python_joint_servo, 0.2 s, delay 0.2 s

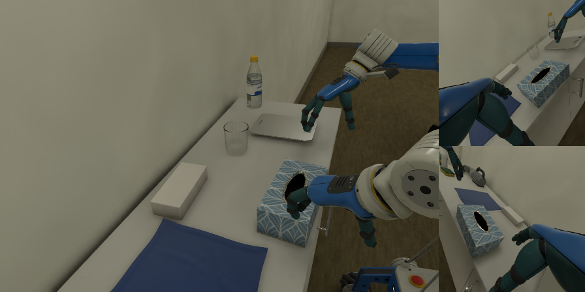R joints 53 61 -38 138 -120 83 -111, 455 -76 150, -2 20 -98, 96 26 4, 96, tips 15 -12 123, 21 106 124, 4 106 125. L joints 11 75 9 121 92 -75 15, 469 297 163, -8 -22 -97, -91 41 -1, 96, tips 15 12 123, 21 -106 124, 4 -106 125. Torso joints 438. Camera 535 680 536, 25 -82 -52, -97 -25 -6
right.servo_j([0.932, 1.057, -0.668, 2.414, -2.102, 1.443, -1.937])
right.gripper.move(0.096)
right.move_thumb(0.015, -0.012, 0.123)
right.move_index(0.021, 0.106, 0.124)
right.move_middle(0.004, 0.106, 0.125)
left.servo_j([0.190, 1.309, 0.161, 2.116, 1.601, -1.304, 0.255])
left.gripper.move(0.096)
left.move_thumb(0.015, 0.012, 0.123)
left.move_index(0.021, -0.106, 0.124)
left.move_middle(0.004, -0.106, 0.125)
torso.move(0.438)

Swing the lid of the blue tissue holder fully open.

right.servo_j([0.771, 1.020, -0.731, 2.503, -2.260, 1.309, -1.944])
left.servo_j([0.181, 1.166, 0.045, 2.012, 1.641, -1.255, -0.008])
